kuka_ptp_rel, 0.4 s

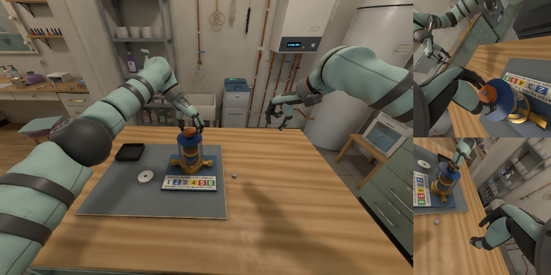R joints 89 69 -54 93 116 -85 36, 570 -199 239, 0 0 -100, 82 57 1, 17, tips 12 19 104, 13 59 105, 5 37 62. L joints 99 26 -52 29 156 -126 -38, 598 69 191, 0 0 -100, 39 92 0, 44, tips 12 -11 104, 18 -68 105, 4 -67 105. Torso joints 237. Base. Head 1 28. Camera 157 0 487, 81 2 -59, 2 -100 -1

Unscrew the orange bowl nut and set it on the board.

R: PTP_REL {A1 -0.06, A2 0.04, A3 0.03, A4 -0.04, A5 0.03, A6 0.03, A7 -0.10}
L: PTP_REL {A1 0.03, A2 -0.07, A3 -0.02, A4 -0.06, A5 -0.03, A6 0.02, A7 0.00}
L: GRIP(37.2)
L: SET_thumb({thumb_x 0.1, thumb_y -4.9, thumb_z 0.0})
L: SET_index({index_x 0.0, index_y 5.3, index_z -0.5})
L: SET_middle({middle_x 0.0, middle_y 4.8, middle_z 0.0})
